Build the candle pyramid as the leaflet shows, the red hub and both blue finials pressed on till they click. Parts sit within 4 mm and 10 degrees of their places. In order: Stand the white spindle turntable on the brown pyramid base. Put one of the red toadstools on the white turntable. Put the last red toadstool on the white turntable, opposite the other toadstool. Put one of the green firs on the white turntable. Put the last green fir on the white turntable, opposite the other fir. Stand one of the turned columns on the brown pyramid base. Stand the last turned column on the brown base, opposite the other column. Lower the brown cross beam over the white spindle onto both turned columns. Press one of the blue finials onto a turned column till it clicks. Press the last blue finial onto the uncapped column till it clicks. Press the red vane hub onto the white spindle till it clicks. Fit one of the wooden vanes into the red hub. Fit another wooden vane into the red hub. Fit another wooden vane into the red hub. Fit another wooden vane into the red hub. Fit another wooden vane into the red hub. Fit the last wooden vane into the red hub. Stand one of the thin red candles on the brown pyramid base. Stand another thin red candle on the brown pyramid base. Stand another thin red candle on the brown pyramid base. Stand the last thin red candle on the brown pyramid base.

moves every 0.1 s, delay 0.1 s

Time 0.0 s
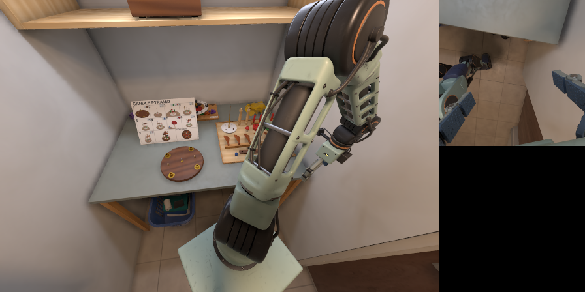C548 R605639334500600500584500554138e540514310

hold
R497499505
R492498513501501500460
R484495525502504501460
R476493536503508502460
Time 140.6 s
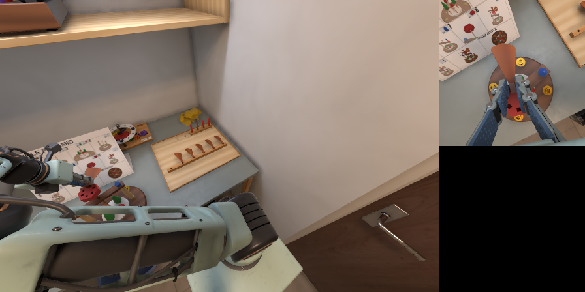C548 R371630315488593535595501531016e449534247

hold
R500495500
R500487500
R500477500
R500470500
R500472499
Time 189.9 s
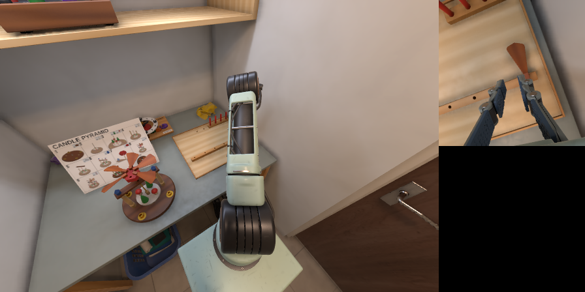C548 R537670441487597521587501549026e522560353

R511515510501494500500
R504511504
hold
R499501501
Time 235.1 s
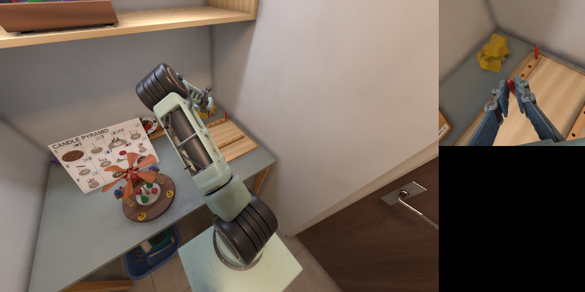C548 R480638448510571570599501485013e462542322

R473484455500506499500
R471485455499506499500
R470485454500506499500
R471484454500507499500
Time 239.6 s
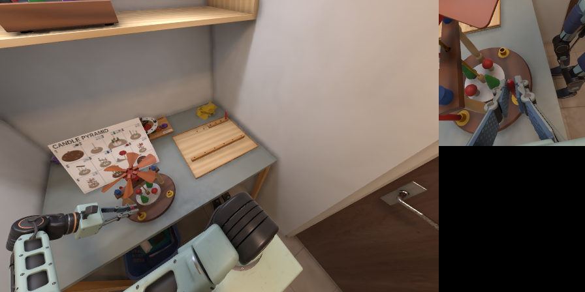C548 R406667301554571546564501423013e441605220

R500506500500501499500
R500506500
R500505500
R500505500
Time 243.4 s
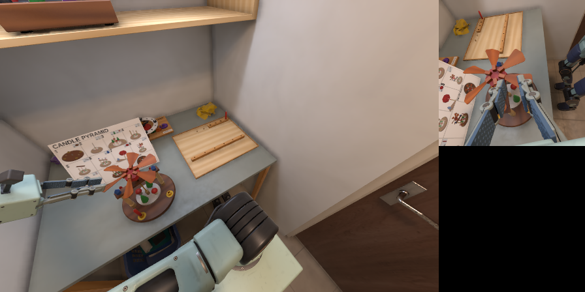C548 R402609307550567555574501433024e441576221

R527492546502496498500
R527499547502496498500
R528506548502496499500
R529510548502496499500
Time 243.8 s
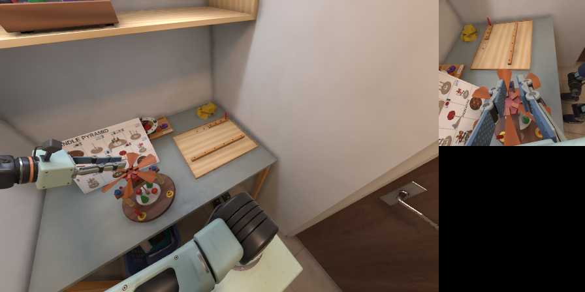C548 R414607327548565559578500437024e440575222

R528513547502496499500
R528516547502496499500e493507510
R527517546502496499500e492508512
R528517546502496499500e492507513
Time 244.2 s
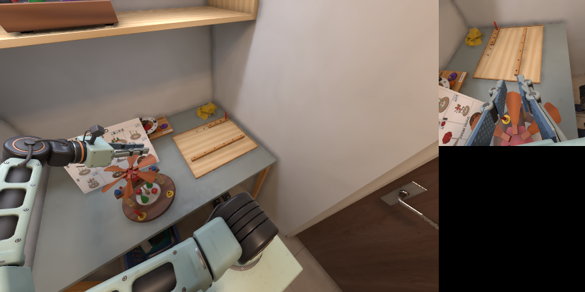C548 R425612345546563562581500441024e438576225

R527516546502496500500
R528517547502496500500
R528517546502495499500
R528518546502495499500
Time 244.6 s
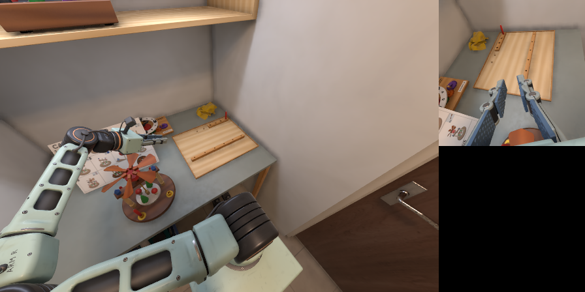C548 R437619365543561566584500445024e434576233

R527517546502496500500
R527517546502496500500e490498536
R528517547502496500500e492495537
R528517547502496500500e494492541
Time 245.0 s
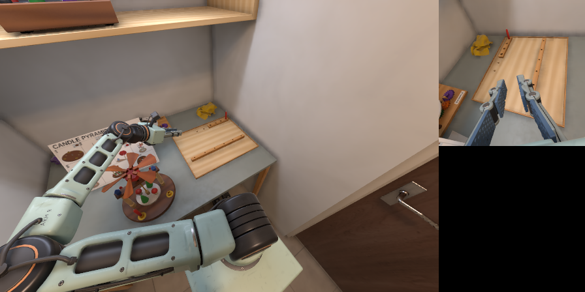C548 R448626384540560570587500450024e430575246

R528517546501496500500e496490545
R528517546501496500500
R527517546502495500500
R528517547502495500500
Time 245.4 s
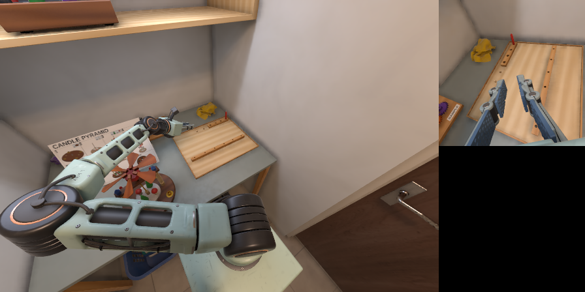C548 R460633404536558573589500455024e428571265

R527516546502496500500
R527516546502496500500
R527517546502496500500
R528517546502496500500
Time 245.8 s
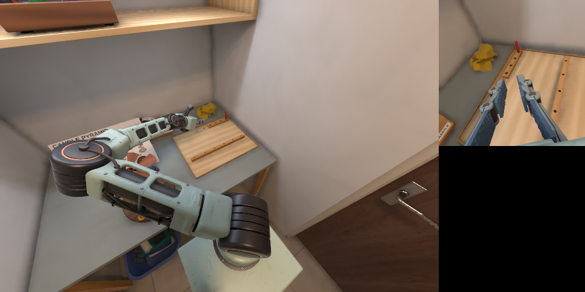C548 R474641427532556576592500461024e434564295

R527517546501495500500
R527516547501495500506
R527516546502496501500
R527517546502496501500
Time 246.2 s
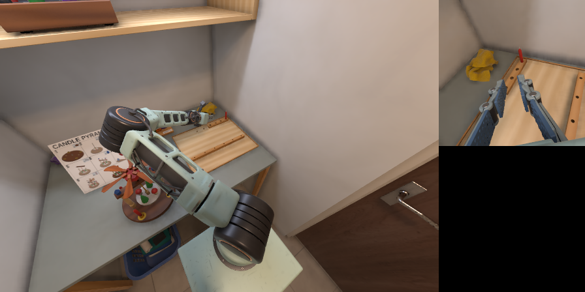C548 R484647444529554579594500466029e443562314

R526516546501496501500
R527516547501495500500
R527517546502495500500
R528517547502496501500
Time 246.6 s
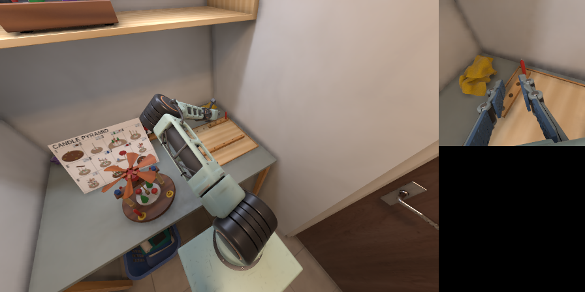C548 R498655467524552582596500472030e464568339

R527517546502496501500
R527517545502496501500
R526516542501496501500
R522513536501497501500
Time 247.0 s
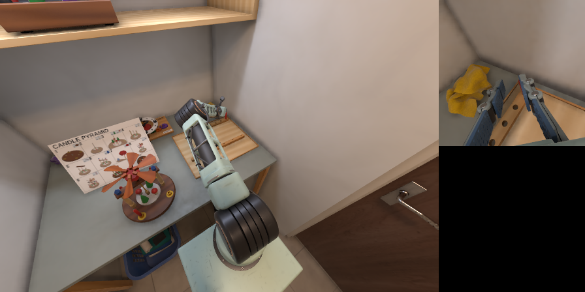C548 R508661483520551584597500476030e477578349

R516509526
R509507516
R503504507
hold
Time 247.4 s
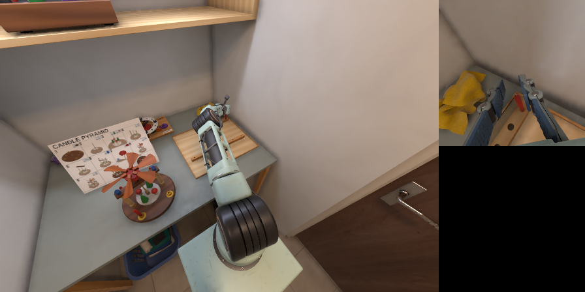C548 R514664493518550584598501478030e490591355

hold
hold
R499509501
R499519501
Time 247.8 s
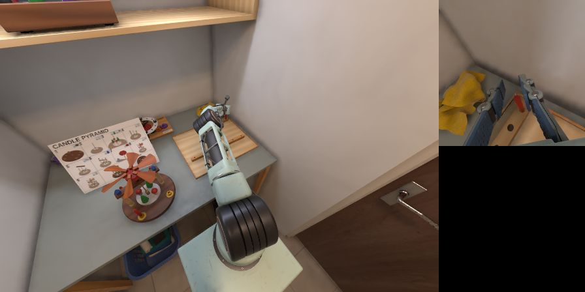C548 R514666494518550585598501478030e491593356

R500528501
R500528501500499500494
R500523500
R500514500
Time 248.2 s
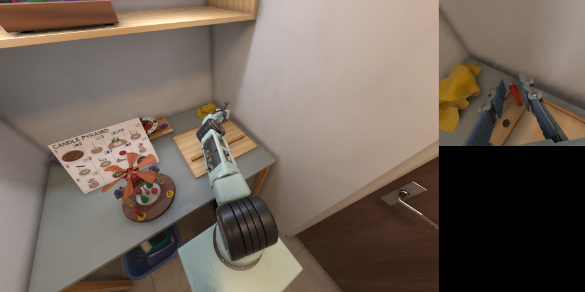C548 R514676494518551584598501479025e492602355

R500507500
hold
hold
R500499500500500500485
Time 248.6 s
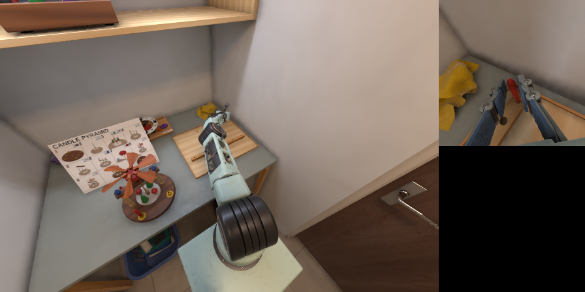C548 R514679494517551585598501479024e494607355

hold
hold
hold
hold
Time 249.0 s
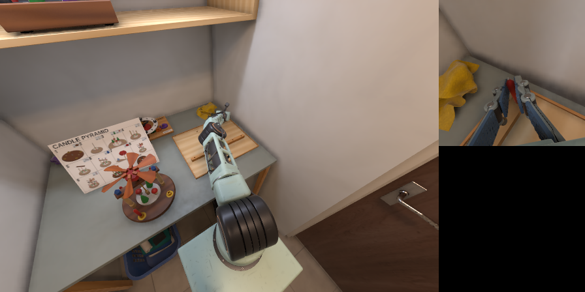C548 R514678494518551585598501479012e494607355

R499501500500500500496
hold
hold
R500493500500500500500
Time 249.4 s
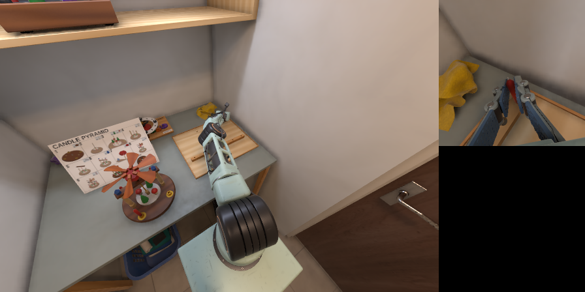C548 R514678494518550585598501479012e493607355

R500485500
R500474498500498500500
R499470494500496500500
R494472486499492500500
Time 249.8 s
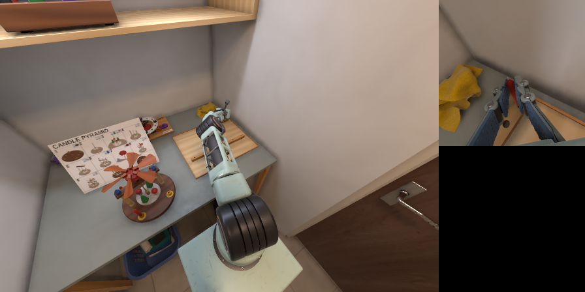C548 R514669493516550585598501482012e493592356

R488478479499489500500
R483479474500486500500e533442497
R479481466500483500500e538445493
R475485458499481501500
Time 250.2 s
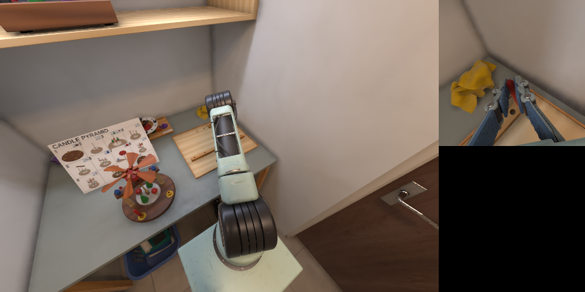C548 R508661483502550587600500498012e501572356

R474489453499480501500
R474492451499479500500
R475495451500479500500
R475497450500479500500
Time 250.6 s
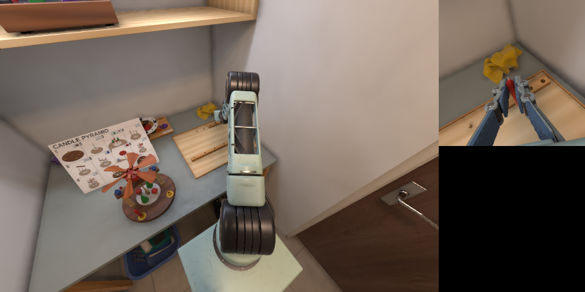C548 R497656463477550584596500526012e517553351

R475499449499479501500
R476500449499479501500
R477502450499480500500
R477504451499480500500
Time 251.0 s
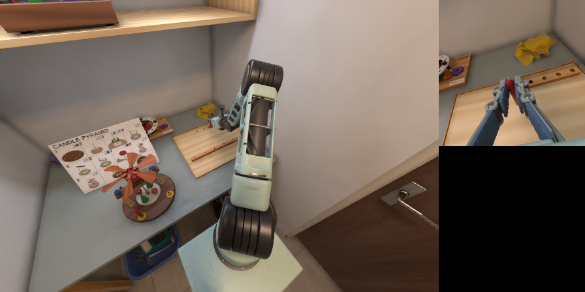C548 R484654438451550571582500557012e530544345

R478504450499480500500
R478505449499480500500
R478506449499480500500
R478506450499480500500
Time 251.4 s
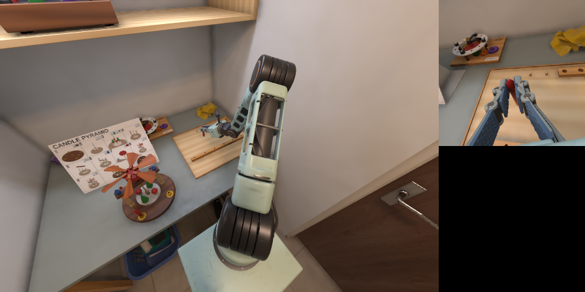C548 R474655419434550556565500576012e534542343

R478507450499480500500
R478508449499480500500
R478509449499480500500
R479509449499480500500
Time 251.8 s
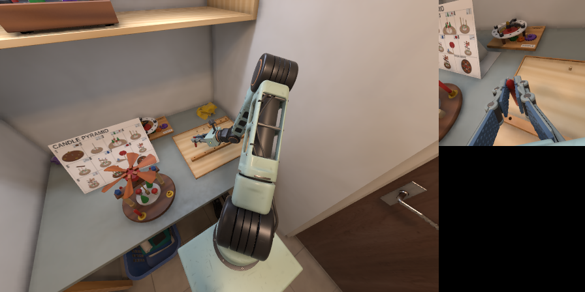C548 R464657397420550535540500592012e535541342

R478510449499480499500
R479510450499480499500
R478511449499480500500
R479510451499481500500
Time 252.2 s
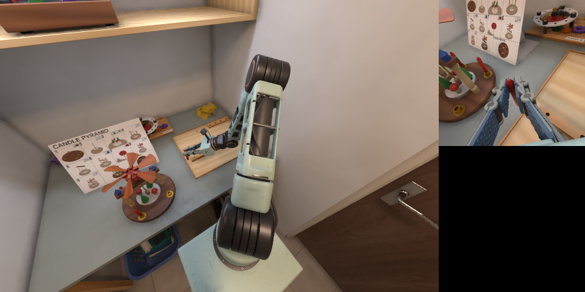C548 R454660375414550509511500599012e531542343

R478509450499480500500
R477509449499480500500
R478509450500480500500
R479509451500481499500
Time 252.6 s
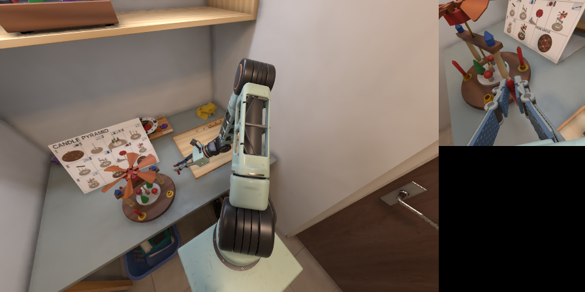C548 R444665350416550480478501597012e521546347

R480508454500483499500
R482507460500486500500
R487505472499491500500e490506503
R493503483e497504502
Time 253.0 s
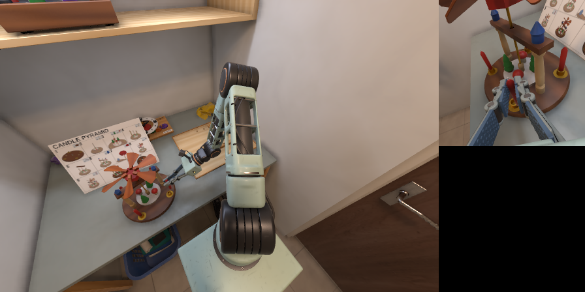C548 R437668334421550464459501591012e514547348

R497501492500499500500
hold
hold
hold
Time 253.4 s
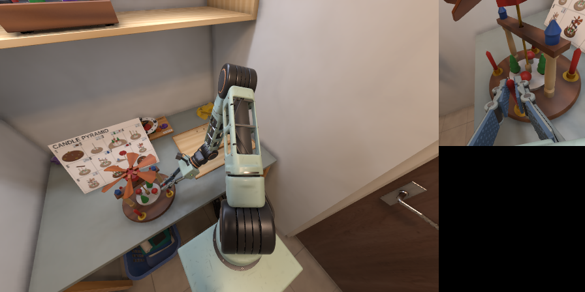C548 R435668331422550462457501590012e513548348

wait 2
R500503500
R500505500500501501500
R500506501
R501505501
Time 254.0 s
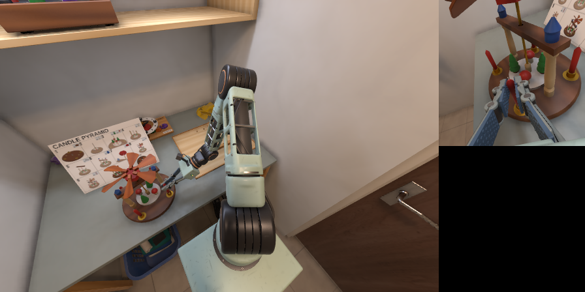C548 R435669331422550463458501591012e513550349

R500506500
R500506499
R500506500
R500506500
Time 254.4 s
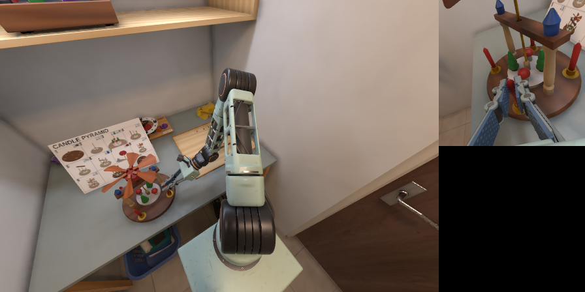C548 R435672331421550463458501591012e513553351

R500506500
R500506500
R500506500
R500507500
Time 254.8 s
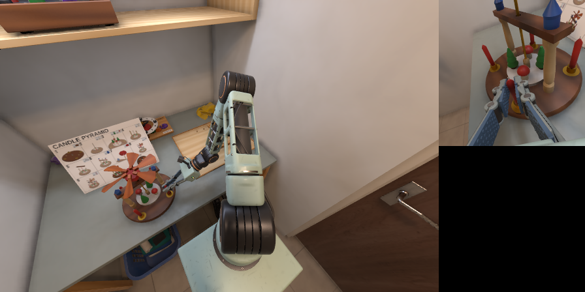C548 R435674331421550463458501591012e513555352

R500506500
R500500500
hold
hold
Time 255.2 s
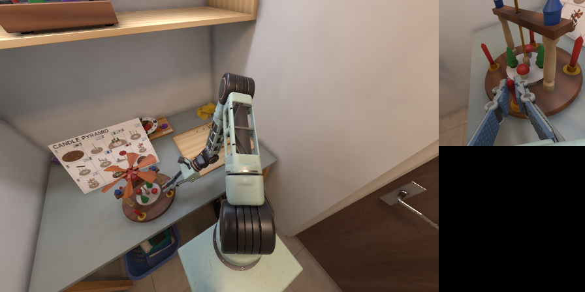C548 R435675331421549463458501591012e513556352

hold
hold
hold
R500500500500500500512
hold
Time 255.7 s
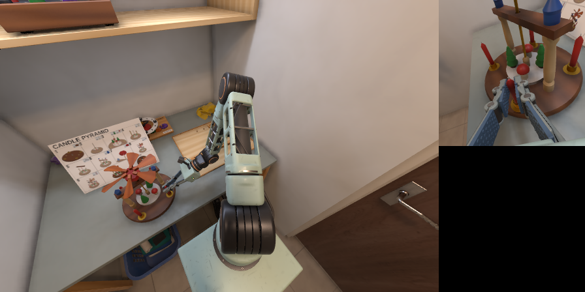C548 R435675331421550463458501591012e513556352

hold
hold
hold
R504497502
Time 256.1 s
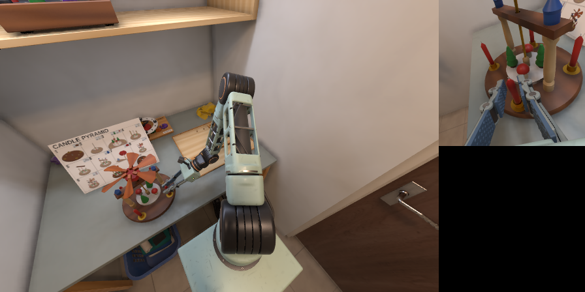C548 R435675331421550463458501591024e513556352

R510494505
R516490507
R521487509500500500510
R527485506
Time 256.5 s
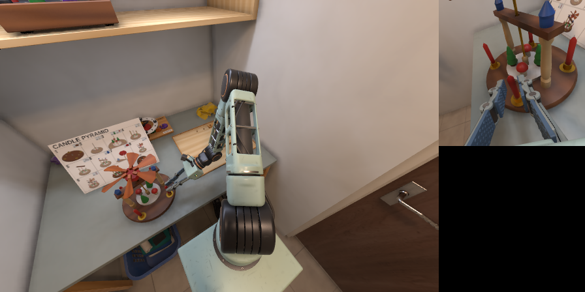C548 R442671334421550463458501591027e516551350

R530483501500500500540
R529487496500500500540
R523494493500499500540
R514501495499499500540
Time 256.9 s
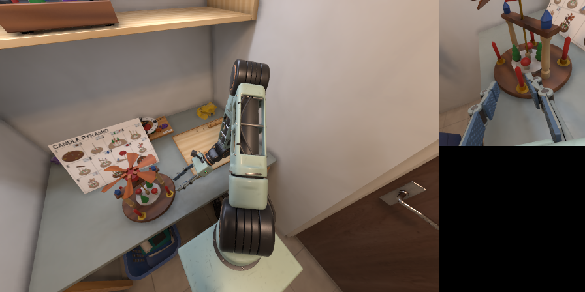C548 R454666333422550464458500591066e521545346

R506506498500499500540
R501506500500500500540
R500503500500500500540
R500501500500500500530
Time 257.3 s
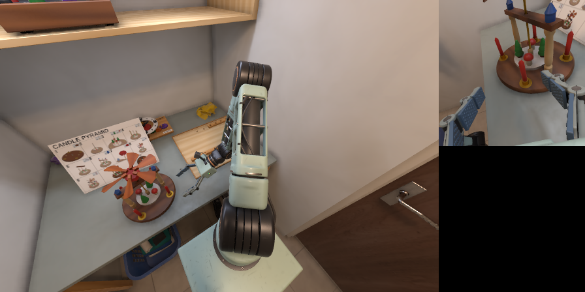C548 R455667332422550463458501591122e522546347

R500500500
hold
hold
hold
